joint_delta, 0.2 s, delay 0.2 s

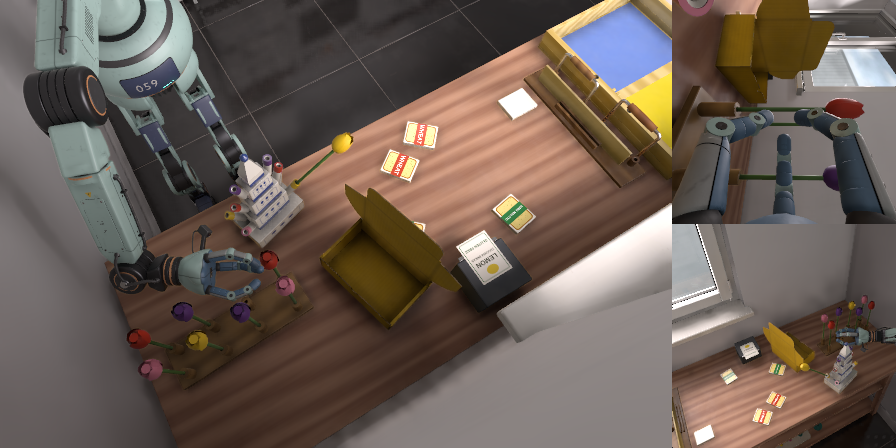R joints 20 75 60 -78 -84 67, 686 -4 133, 54 84 0, 42 -27 87, 28, tips 0 -22 146, 19 11 147, -18 11 146. Torso joints 278. Base. Camera 984 46 1007, -32 16 -93, 52 86 -3

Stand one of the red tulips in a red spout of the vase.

R477503489516518504499t500500500i500500500m500500499
